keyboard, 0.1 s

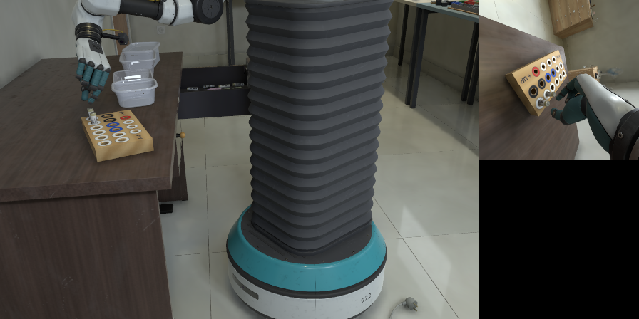R -382 321 1074, -36 88 -31, 65 0 -76, 9, tips 15 30 124, 15 65 125, 6 43 74, -10 40 65, -22 39 59. Base. Camera 1141, -1 42 91, 100 3 0

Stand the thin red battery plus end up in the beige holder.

> r10 w5 i1 e1 l1 z24 thumb 0 -3 0 index 0 3 0
